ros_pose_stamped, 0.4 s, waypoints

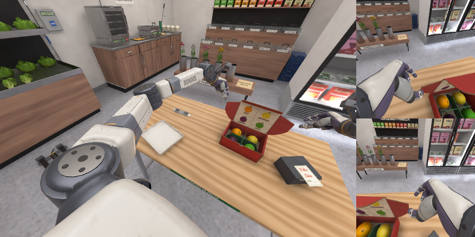R 801 -106 243, 19 58 -79, 98 -15 13, 25, tips 15 19 124, 15 74 125, 7 44 74, -10 40 66, -21 39 59. L 771 269 248, 9 -56 -82, -97 -22 4, 25, tips 15 -19 124, 15 -75 125, 7 -44 74, -10 -40 66, -21 -39 59. Base. Head 43 42. Camera 112 57 631, 54 50 -67, 68 -73 0
right_pose: {position: {x: 0.8011, y: -0.1059, z: 0.2435}, orientation: {x: -0.703, y: -0.633, z: -0.281, w: 0.159}}
right_gripper: {position: 0.0250}
right_thumb: {thumb_x: 0.0147, thumb_y: 0.0190, thumb_z: 0.1241}
right_index: {index_x: 0.0152, index_y: 0.0740, index_z: 0.1254}
right_middle: {middle_x: 0.0067, middle_y: 0.0440, middle_z: 0.0737}
right_ring: {ring_x: -0.0097, ring_y: 0.0403, ring_z: 0.0658}
right_little: {little_x: -0.0215, little_y: 0.0389, little_z: 0.0595}
left_pose: {position: {x: 0.7706, y: 0.2694, z: 0.2479}, orientation: {x: 0.750, y: -0.590, z: 0.219, w: 0.201}}
left_gripper: {position: 0.0250}
left_thumb: {thumb_x: 0.0148, thumb_y: -0.0191, thumb_z: 0.1242}
left_index: {index_x: 0.0152, index_y: -0.0746, index_z: 0.1254}
left_middle: {middle_x: 0.0066, middle_y: -0.0437, middle_z: 0.0740}
left_ring: {ring_x: -0.0099, ring_y: -0.0403, ring_z: 0.0661}
left_little: {little_x: -0.0214, little_y: -0.0392, little_z: 0.0593}
base: {forward: 0.0000, left: 0.0000, turn_left: 0.000}
head: {pan: 0.749, tilt: 0.740}

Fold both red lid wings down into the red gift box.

right_pose: {position: {x: 0.8010, y: -0.1068, z: 0.2438}, orientation: {x: -0.703, y: -0.634, z: -0.279, w: 0.159}}
right_gripper: {position: 0.0254}
right_thumb: {thumb_x: 0.0148, thumb_y: 0.0189, thumb_z: 0.1241}
right_index: {index_x: 0.0152, index_y: 0.0747, index_z: 0.1253}
right_middle: {middle_x: 0.0066, middle_y: 0.0441, middle_z: 0.0730}
right_ring: {ring_x: -0.0098, ring_y: 0.0410, ring_z: 0.0653}
right_little: {little_x: -0.0212, little_y: 0.0387, little_z: 0.0596}
left_pose: {position: {x: 0.7722, y: 0.2736, z: 0.2439}, orientation: {x: 0.752, y: -0.588, z: 0.216, w: 0.205}}
left_gripper: {position: 0.0252}
left_thumb: {thumb_x: 0.0149, thumb_y: -0.0192, thumb_z: 0.1242}
left_index: {index_x: 0.0148, index_y: -0.0752, index_z: 0.1253}
left_middle: {middle_x: 0.0066, middle_y: -0.0437, middle_z: 0.0737}
left_ring: {ring_x: -0.0099, ring_y: -0.0404, ring_z: 0.0659}
left_little: {little_x: -0.0216, little_y: -0.0392, little_z: 0.0595}
base: {forward: 0.0004, left: 0.0000, turn_left: 0.000}
